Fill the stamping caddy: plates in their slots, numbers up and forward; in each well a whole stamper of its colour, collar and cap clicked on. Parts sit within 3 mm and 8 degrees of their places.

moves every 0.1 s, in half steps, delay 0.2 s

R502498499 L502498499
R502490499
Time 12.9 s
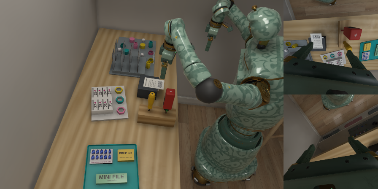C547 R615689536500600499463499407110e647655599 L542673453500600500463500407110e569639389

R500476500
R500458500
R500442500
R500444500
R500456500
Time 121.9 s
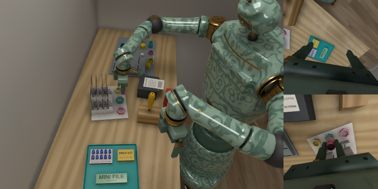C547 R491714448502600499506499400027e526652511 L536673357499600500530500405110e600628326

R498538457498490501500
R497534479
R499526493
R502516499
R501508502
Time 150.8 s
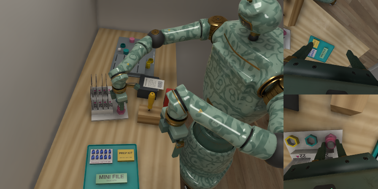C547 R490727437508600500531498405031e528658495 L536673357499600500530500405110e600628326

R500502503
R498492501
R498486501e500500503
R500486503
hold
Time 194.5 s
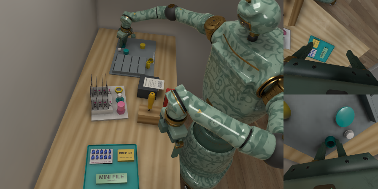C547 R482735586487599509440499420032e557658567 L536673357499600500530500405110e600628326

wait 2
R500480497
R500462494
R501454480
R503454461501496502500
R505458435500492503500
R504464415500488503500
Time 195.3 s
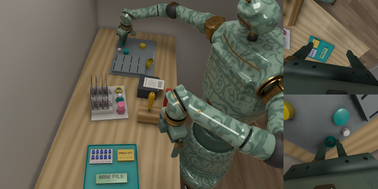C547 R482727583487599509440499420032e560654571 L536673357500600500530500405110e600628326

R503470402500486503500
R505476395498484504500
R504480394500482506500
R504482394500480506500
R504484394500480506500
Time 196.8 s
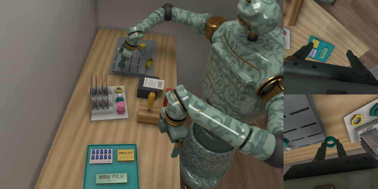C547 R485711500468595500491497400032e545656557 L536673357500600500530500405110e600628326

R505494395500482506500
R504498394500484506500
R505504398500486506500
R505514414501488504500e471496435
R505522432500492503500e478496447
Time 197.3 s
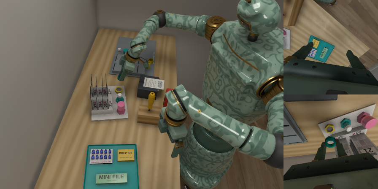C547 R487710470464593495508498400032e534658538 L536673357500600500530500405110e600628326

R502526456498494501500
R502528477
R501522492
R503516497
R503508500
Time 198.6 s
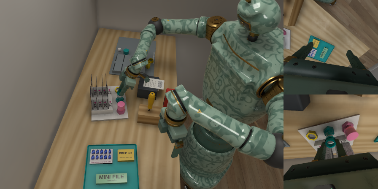C547 R487718456463592493514498401032e531660529 L536673357500600500530500405110e600628326

R500514503
R503508500
R503506500
R501504502
R500504500
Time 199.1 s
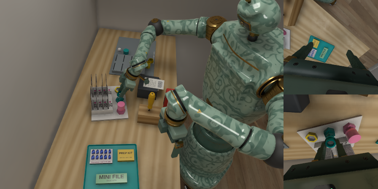C547 R487722456462592493514498401032e531662529 L536673357499600500530500405110e600628326

R497504500
R497502500
R497500500502500499500
R497502500502500490500
R497504500503500479500
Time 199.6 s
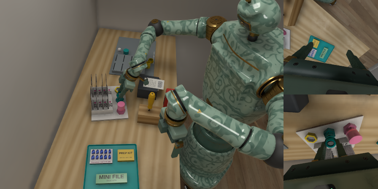C547 R486723456463593494514499401032e531662528 L536673357499600500530500405110e600628326

R497504500503500476500
R497504500503500479500
R500504500503500485500
R501504502502500490500
hold
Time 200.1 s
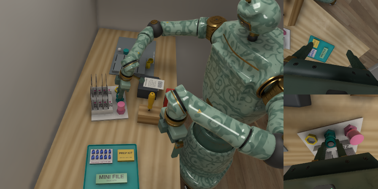C547 R486724456482598496514499401032e529661523 L536673357499600500530500405110e600628326

hold
R501498502500500500500
hold
hold
R502512499
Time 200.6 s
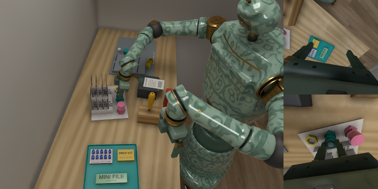C547 R486725456483598496514499401032e529661522 L536673357499600500530500405110e600628326

R502524499
R501522502
R503524503
R501524502
R501522502
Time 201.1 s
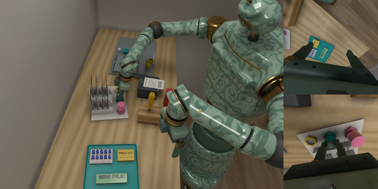C547 R486726456482598496514499401031e529662522 L536673357499600500530500405110e600628326

R501514502
R500504503
R501496502
R501488502
R501488502
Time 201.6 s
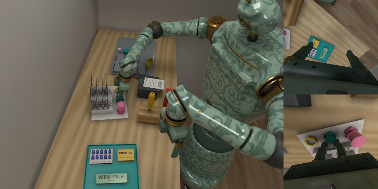C547 R486726456483598496514499401031e529662522 L536673357500600500530500405110e600628326

hold
hold
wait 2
R500502500
R500506500502500499513
R501506502
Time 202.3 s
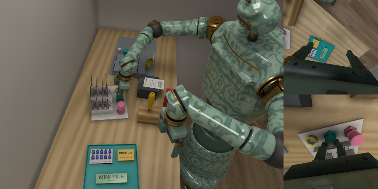C547 R486725456483598496514499401031e529661522 L536673357499600500530500405110e600628326

hold
hold
hold
hold
R501480502
R501462507
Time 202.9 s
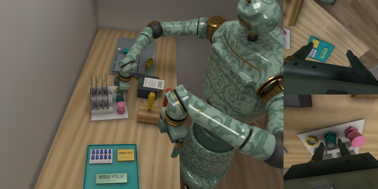C547 R486726456484599497514499401044e529661522 L536673357499600500530500405110e600628326

R501456523500504500500
R503460540499506498500
R502468567499510498500
R502476588499514496500e523492570
R504484600500518494500
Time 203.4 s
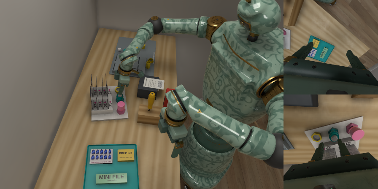C547 R486716463484599497511498401044e530655531 L536673357499600500530500405110e600628326

R503492605500520494500
R505496607499522493500
R505498607499524493500
R505502607499526493500
R505504607499528493503
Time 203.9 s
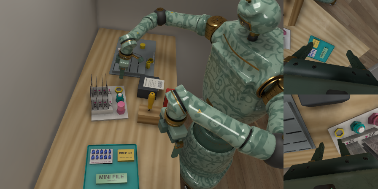C547 R487713494489599499490497401044e540653550 L536673357499600500530500405110e600628326

R503506605499528493500
R503508605500528494505
R503514605500526494500
R503516605499526493500
R505520604499526493500
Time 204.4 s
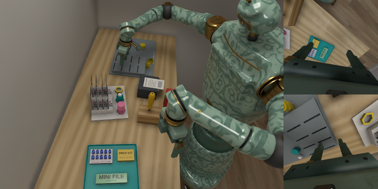C547 R487715520494600500467498406049e551652563 L536673357499600500530500405110e600628326

R504522602499524496500
R504522602499520496500
R504522602502518496500
R503520592502516496500
R503518577500512497500
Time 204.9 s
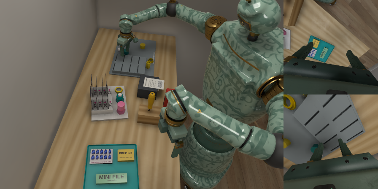C547 R488722549499600499447498415049e558652569 L536673357499600500530500405110e600628326

R501514557500508500500
R501508541
R501504528
R500502518
R501502507502500499500
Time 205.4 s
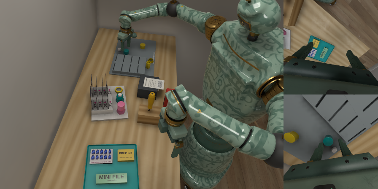C547 R488726566501600498440499420049e559653569 L536673357499600500530500405110e600628326

R501500502
hold
hold
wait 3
R505518496
R508536493498500501500
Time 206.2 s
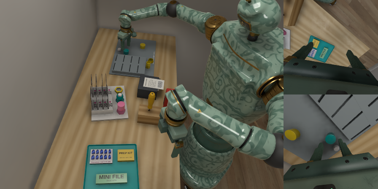C547 R488726568501600499440500420049e558653569 L536673357499600500530500405110e600628326

R506542495
R503538497
R502522499
hold
hold
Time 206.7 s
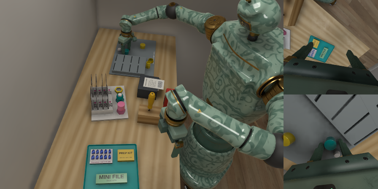C547 R489736567501600498440499420049e558656568 L536673357500600500530500405110e600628326

R500498500500500500460
R500498500500500500460
R500498500500500500460
R501500502500500500490
R501500502500500500490
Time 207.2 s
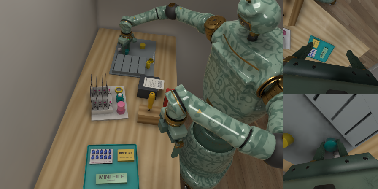C547 R489736567501600498440499420037e557656568 L536673357499600500530500405110e600628326

R502498499500500500490
R502498499
hold
hold
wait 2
R500480497
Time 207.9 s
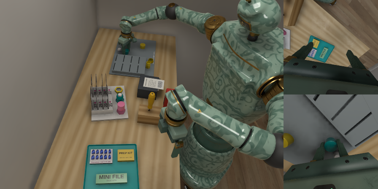C547 R489736567501600498440499420037e557656568 L536673357499600500530500405110e600628326

R499460493
R502450477500498500500
R500450457500494503500
R499456432500488503500
R500460411501486504500
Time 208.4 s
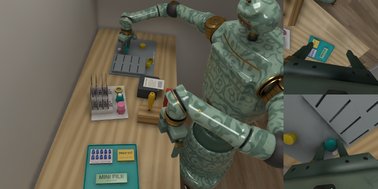C547 R489726562500600499442499419037e559653570 L536673357500600500530500405110e600628326

R501466399500482506500
R499472395500478506500
R498476393501476507500
R498478393501476507500
R500482392501474507500
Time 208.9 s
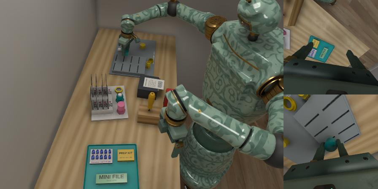C547 R489716532494600500460497408037e556652568 L536673357500600500530500405110e600628326

R500482392501474510500
R498484393501474510500
R498486393502472509500
R500488392502472509500
R500488392499474508500
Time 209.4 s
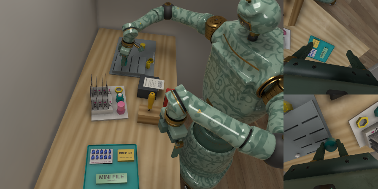C547 R488712502486599499485497401037e546653558 L536673357500600500530500405110e600628326

R498490391499476508500
R498494391501476507500
R500498392501478507500
R499502395501482507500
R500512408500486506500
